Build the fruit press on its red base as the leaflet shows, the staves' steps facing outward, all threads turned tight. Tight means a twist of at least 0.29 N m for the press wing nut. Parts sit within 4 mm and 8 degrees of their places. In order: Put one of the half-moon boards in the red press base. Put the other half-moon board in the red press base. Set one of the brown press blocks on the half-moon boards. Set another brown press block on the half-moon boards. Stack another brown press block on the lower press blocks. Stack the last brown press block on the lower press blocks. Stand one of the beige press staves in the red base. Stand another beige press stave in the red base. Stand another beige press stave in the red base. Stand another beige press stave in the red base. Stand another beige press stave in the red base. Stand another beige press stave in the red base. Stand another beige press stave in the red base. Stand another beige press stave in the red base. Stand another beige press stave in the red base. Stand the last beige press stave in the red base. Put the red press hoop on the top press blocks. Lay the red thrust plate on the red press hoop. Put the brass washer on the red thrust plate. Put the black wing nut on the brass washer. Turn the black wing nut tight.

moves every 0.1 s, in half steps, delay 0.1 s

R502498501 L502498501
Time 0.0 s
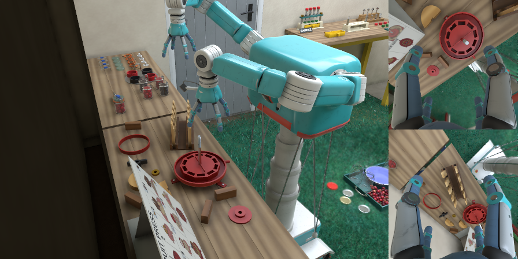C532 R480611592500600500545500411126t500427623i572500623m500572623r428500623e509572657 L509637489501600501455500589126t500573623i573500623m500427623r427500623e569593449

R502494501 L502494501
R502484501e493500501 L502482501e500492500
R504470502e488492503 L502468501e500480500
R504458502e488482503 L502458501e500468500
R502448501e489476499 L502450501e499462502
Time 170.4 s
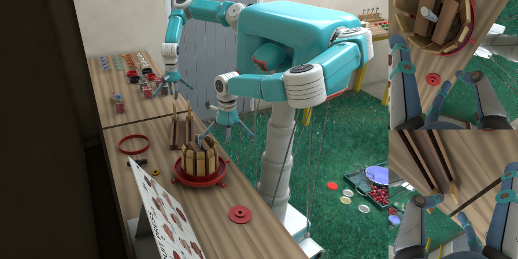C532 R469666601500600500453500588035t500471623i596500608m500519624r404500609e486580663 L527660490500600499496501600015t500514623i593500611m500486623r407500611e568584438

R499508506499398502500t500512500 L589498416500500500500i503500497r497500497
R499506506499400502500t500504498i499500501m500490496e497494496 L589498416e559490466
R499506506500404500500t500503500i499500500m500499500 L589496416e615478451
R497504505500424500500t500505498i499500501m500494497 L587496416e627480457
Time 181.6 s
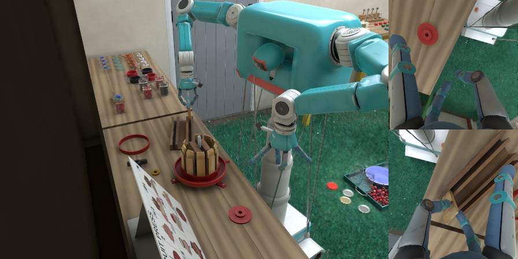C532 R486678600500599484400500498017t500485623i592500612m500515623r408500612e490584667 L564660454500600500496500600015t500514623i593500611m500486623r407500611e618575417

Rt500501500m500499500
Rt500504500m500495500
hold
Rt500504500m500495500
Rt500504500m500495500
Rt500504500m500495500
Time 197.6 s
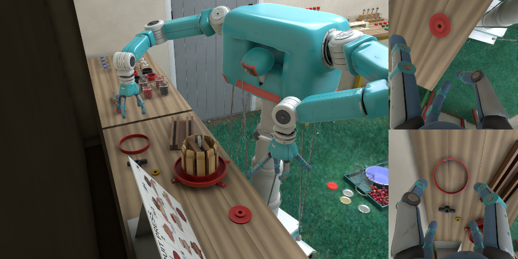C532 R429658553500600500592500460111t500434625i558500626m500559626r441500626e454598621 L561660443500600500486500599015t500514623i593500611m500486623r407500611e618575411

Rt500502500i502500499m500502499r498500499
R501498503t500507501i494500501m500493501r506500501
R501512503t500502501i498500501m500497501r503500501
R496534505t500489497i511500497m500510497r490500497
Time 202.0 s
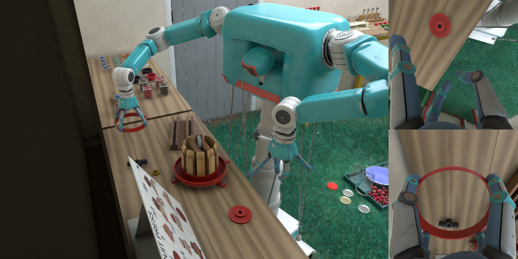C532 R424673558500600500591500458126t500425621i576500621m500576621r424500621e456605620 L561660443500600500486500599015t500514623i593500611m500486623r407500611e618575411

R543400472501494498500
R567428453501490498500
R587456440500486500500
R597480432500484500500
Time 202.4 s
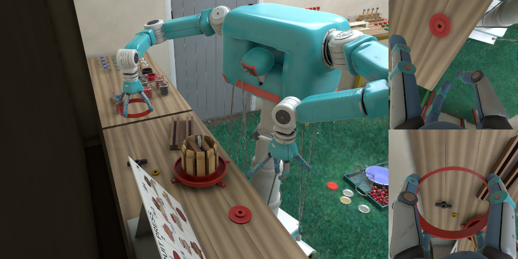C532 R435655550500600500593500463126t500425621i576500621m500576621r424500621e453597620 L561660443500600500486500599015t500514623i593500611m500486623r407500611e618575411

R600492431500484500500
R601496429500484500500
R600496431500484500500
R600498431501484498500
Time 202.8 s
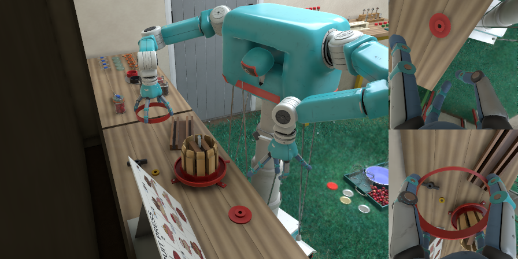C532 R453654536500600500596500473126t500425621i576500621m500576621r424500621e452601608 L561660443500600500486500599015t500514623i593500611m500486623r407500611e618575411

R601496429501484498500
R601496429500484500500
R600496431500484500500
R600496431500484500500t500512504i480500506m501480506
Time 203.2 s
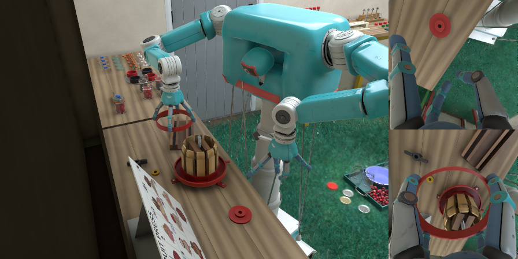C532 R475654520500600501599500485126t500425621i576500621m500576621r424500621e453606588 L561660443500600500486500599015t500514623i593500611m500486623r407500611e618575411

R593506436498486499500
R582526446498488499500m501480506
R558540462500492500500m501480506
R530546479500496500500m501480506
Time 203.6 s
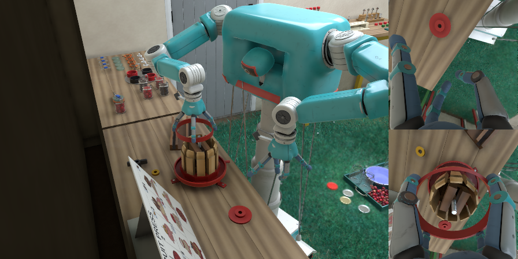C532 R496658505500600501600500497126t500425621i576500621m500576621r424500621e460610569 L561660443500600500486500599015t500514623i593500611m500486623r407500611e618575411

R512538494m501480506
Rm501480506
R502500501m501480506
Rm502480506
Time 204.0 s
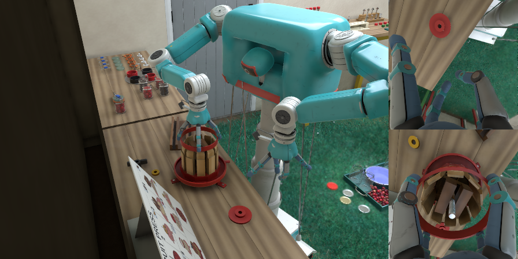C532 R498665503500600501600500498126t500425621i576500621m500576621r424500621e464614566 L561660443500600500486500599015t500514623i593500611m500486623r407500611e618575411

Rm502480506
R500500500498500499500m502480506
R501508498m502480506
R502512496498500499500t501512504m502480506
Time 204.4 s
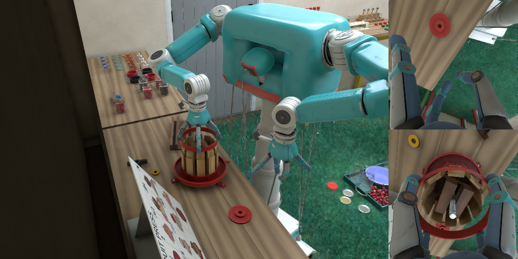C532 R498666503501600500600499498126t500425621i576500621m500576621r424500621e464614566 L561660443500600500486500599015t500514623i593500611m500486623r407500611e618575411

R504512497t501512504m502480506
R502516501t501512504m502480506
R501522503t501512504m502480506
R502522501t501512504m502480506
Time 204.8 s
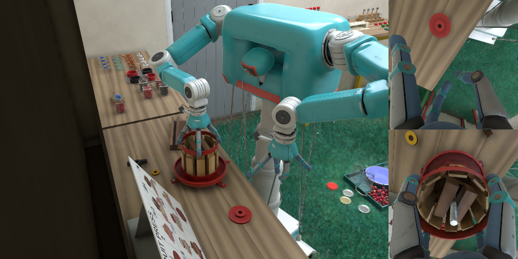C532 R498670502501600500600499498126t500425621i576500621m500576621r424500621e465616566 L561660443500600500486500599015t500514623i593500611m500486623r407500611e618575411

R502520501t501512504m502480506
R502512501t501512504i480501506m502480506r520501506
R502504501t501512504i480501506m502480506r520501506
Rt501512504i480501506m502480506r520501506
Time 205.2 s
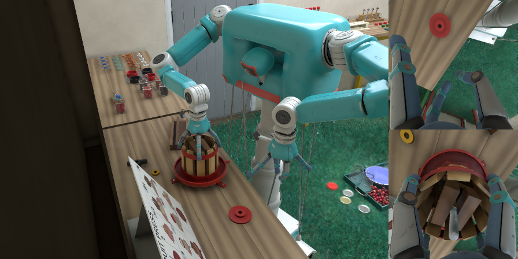C532 R498674502501600500600499498126t500425621i576500621m500576621r424500621e466618567 L561660443500600500486500599015t500514623i593500611m500486623r407500611e618575411

Rt501512504i480501506m502480506r520501506
Rt501512504i480501506m502480506r520501506
Rt501512504i480501506m502480506r520501506 Lt500503501i502500498m500497501r498500498
Rt501513504i480501506m502480506r520501506 Lt500517505i497500503m500483505r503500503
Rt501513504i480501506m502480506r520501506 Lt500535505i488500508m500462505r512500508
Rt501513504i480501506m502480506r520501506 Lt500545502i482500511m500449501r518500511
Rt501512504i480501506m502480506r520501506 Lt500541496i483500509m500455496r517500509
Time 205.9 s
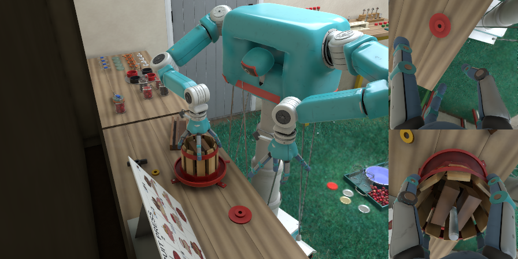C532 R498674502501600500600499498126t500425621i576500621m500576621r424500621e466618567 L561660443500600500486500599043t500529628i590500614m500472627r410500614e618575411

Rt501512504i480501506m502480506r520501506 Lt500528494
Rt501512504i480501506m503480506r520501506 Lt500516495
Rt501512504i480501506m503480506r520501506
Rt501512504i480501506m503480506r520501506
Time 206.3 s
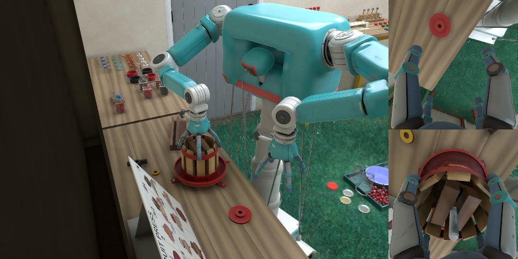C532 R498674502501600500600499498126t500425621i576500621m500576621r424500621e466618567 L561660443500600500486500599126t500572624i574500623m500429624r426500623e618575411

Rt501512504i480501506m503480506r520501506 Lt500500499
Rt500506503i490500504m501490504r510500504 Lt500490500i491500500m500508499r509500500
Rt500501500i500500501m500500501r500500501 Lt500487500i487500500m500512499r513500500
Rt500499499i502500499m500501499r498500499 Lt500488500i488500500r512500500
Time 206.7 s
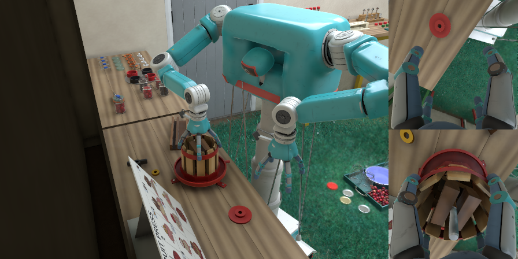C532 R498674502501600500600499498126t500424621i576500621m500577621r424500621e466618566 L561660443500600500486500599123t500569623i569500623m500432624r431500623e618575411

Rt500498498i502500498m500502498r498500498 Lt500491500i489500500m500510499r511500500
Rt500496498i503500498m500503498r497500498 Lt500493500i488500500m500512500r512500500
Rt500491494i508500494m500508494r492500494 Lt500495500i488500500m500513500r512500500
Rt500492495m500507495 Lt500495500i488500500m500513500r511500500
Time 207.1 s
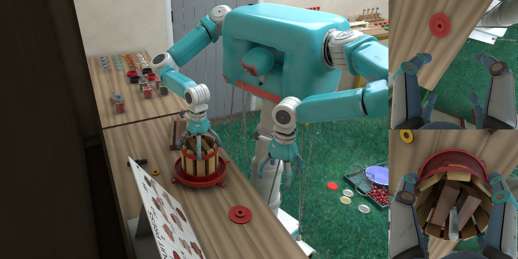C532 R498674502501600500600499498126t500421619i579500619m500580619r420500619e466618567 L561660443500600500486500599097t500556623i554500623m500446623r446500623e618575411

Ri505500497m500505497r495500497 Lt500494500i488500500m500512500r512500500
Rt500498499 Lt500493500i488500500m500512500r512500500
Lt500492500i488500500m500512500r512500500
Lt500491500i488500500m500511500r512500500
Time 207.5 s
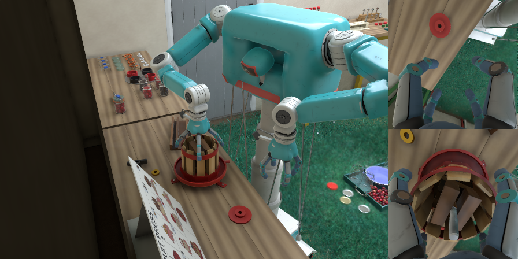C532 R498674502501600500600499498126t500414615i586500615m500586615r414500615e466618567 L561660443500600500486500599076t500549623i541500623m500460623r459500623e618575411

Lt500491500i495500500m500505500r505500500
Lt500488500i495500500m500505500r505500500
Lt500488500r503500500
Lt500495499i490500498m500510498r510500498
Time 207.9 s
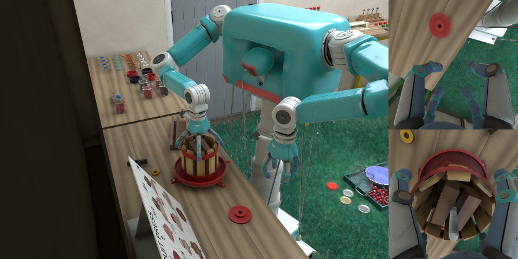C532 R498674502501600500600499498126t500414615i586500615m500586615r414500615e466618567 L561660443500600500486500599057t500538623i533500623m500468623r467500623e618575411

Lt500497500i498500500m500501500r502500500
Lt500494499i493500498m500507498r507500498
Lt500487497i486500495m500514495r514500495
R500488500 L496502503t500499500i503500500m500497500r497500500
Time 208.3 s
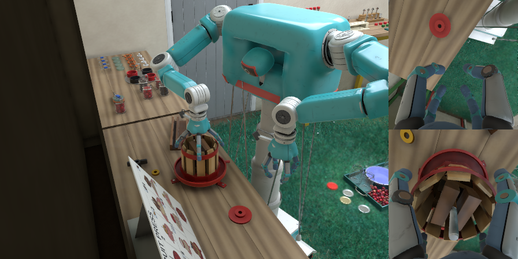C532 R498674502501600500600499498126t500414615i586500615m500586615r414500615e466618567 L561660443500600500486500599044t500530623i527500622m500473622r473500622e618575411

R499472502 L489512504500498500500i506500502m500494502
R497454505 L478526505500494500500t500506502i510500503r490500503
R496444509 L468538507500492500500
R482452527 L458548509500490500500
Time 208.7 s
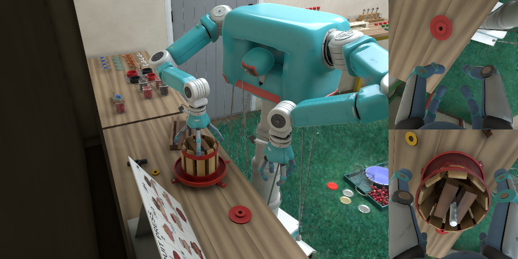C532 R498667503501600499600499498126t500414615i586500615m500586615r414500615e464616566 L557664444500600500483500599046t500530623i529500623m500471623r471500623e615577411

R464472556 L455552510500490500500m500499500
R447488583 L451554510499490502500
R438492597 L451556510499490502500
R435492602 L452556508500490500500
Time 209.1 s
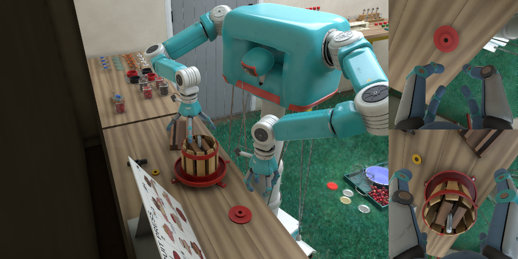C532 R489662516501600499600499498126t500414615i586500615m500586615r414500615e458612578 L547676446500600500476500597048t500531623i530500623m500470623r470500623e604587412

R434492604 L452556508500488500500
R434494604 L454552507499488502500
R434494604e495454622 L459546507499492502500
R436492605 L467536504499494502500
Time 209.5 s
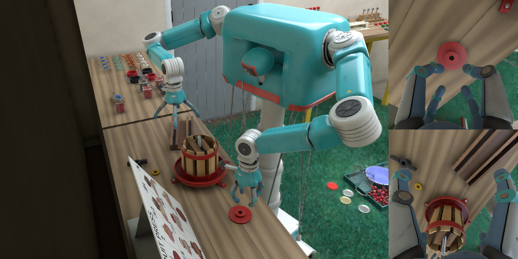C532 R475661539501600499600499498126t500414615i586500615m500586615r414500615e453607604 L537689447500600500468500595048t500531623i530500623m500470623r470500623e593598416

R438492606 L479526503500494500500
R442494607 L488514503
R442492607501500503500
R450492594
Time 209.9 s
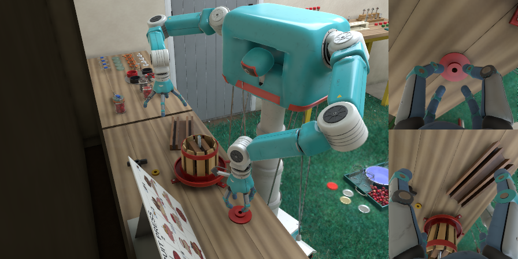C532 R461660562501600500600499498126t500414615i586500615m500586615r414500615e456595630 L532694448501600500464500593048t500531623i530500623m500470623r470500623e588603419

R464494569
R477496542
R491498518
R498498504
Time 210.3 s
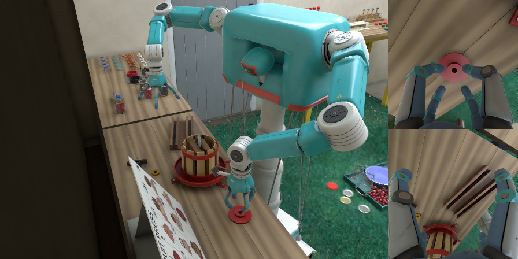C532 R454659575500600500600500498126t500414615i586500615m500586615r414500615e463584643 L532694448500600500465500594048t500531623i530500623m500470623r470500623e588603419

hold
hold
L506516501
L510534503
L510542503e496522509
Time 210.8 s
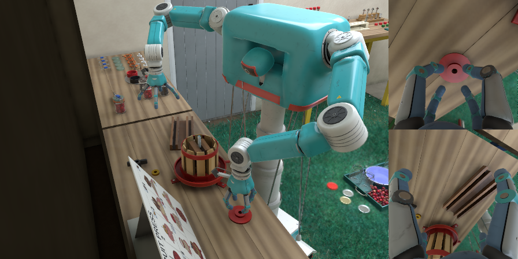C532 R454659575500600500600500498126t500414615i586500615m500586615r414500615e463584644 L533697448500600500465500594048t500531623i530500623m500470623r470500623e588604420

L503538499
L500532500
L501524503
L502512501
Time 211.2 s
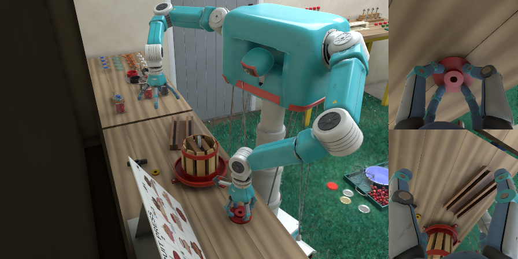C532 R454659575500600500600500498126t500414615i586500615m500586615r414500615e463584643 L533705448500600500465500594047t500530623i530500623m500470623r470500623e587609422

hold
L502508501
hold
Lt500496500i497500500m500504500r503500500
L502506501t500489500i489500500m500512500r511500500
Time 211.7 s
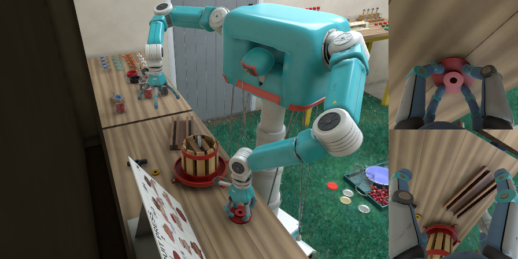C532 R454659575500600500600500498126t500414615i586500615m500586615r414500615e463584643 L533705448500600500465500594047t500530623i530500623m500469623r470500623e587609422

hold
Lt500488500i488500500m500512500r511500500
Lt500497499i497500499m500503499r501500499
Lt500497498i495500497m500507497r507500497
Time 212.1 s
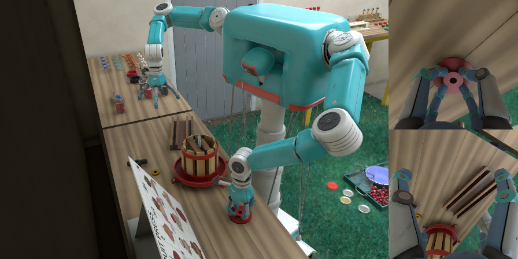C532 R455659575500600500600500498126t500414615i586500615m500586615r414500615e463584643 L533705448500600500465500594032t500522624i521500624m500476624r476500624e587609422

Lt500493495i490500494m500513493r513500494
Lt500491496i488500494m500515493r515500494
Lt500492496i489500495m500514494
L503504499r513500495
L503502499
L503496499
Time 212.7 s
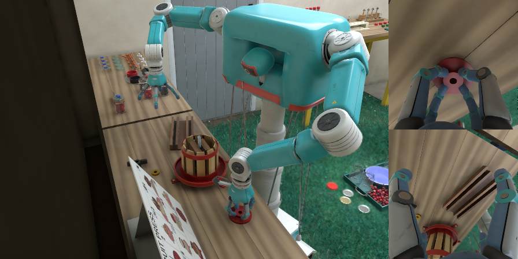C532 R454659575500600500600500498126t500414615i586500615m500586615r414500615e463584643 L533705448500600500465500594030t500521622i520500622m500477622r477500622e586609422

L503486499
L502468501
L499446502
L502420501
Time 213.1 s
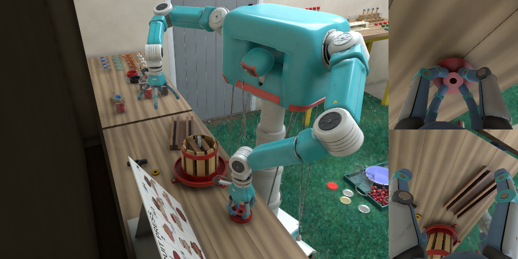C532 R454659575500600500600500498126t500414615i586500615m500586615r414500615e463584643 L534704448501600500465500594030t500521622i521500622m500478622r477500622e587608421

L502400501
L502392501
L501390503
L500388504
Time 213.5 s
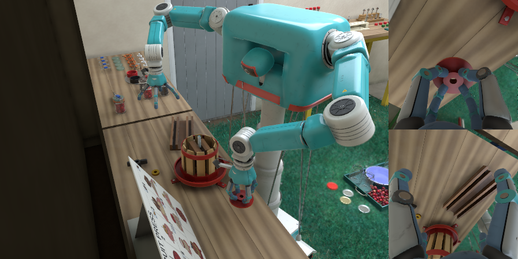C532 R454659575500600500600500498126t500414615i586500615m500586615r414500615e463584643 L534683448500600500465500594030t500521622i521500622m500478622r477500622e590596417

L495392511500500500500
L485402526e487446500
L472418544e464458509
L457444566500500500500e439476521
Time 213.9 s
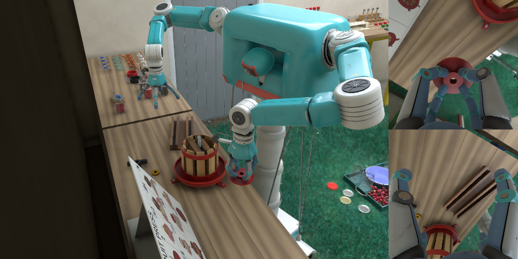C532 R454659575500600500600500498126t500414615i586500615m500586615r414500615e463584643 L533663449500600500465500594030t500521622i521500622m500478622r477500622e591583415

L448468584
L443484590
L441492589
L443496590502500501500
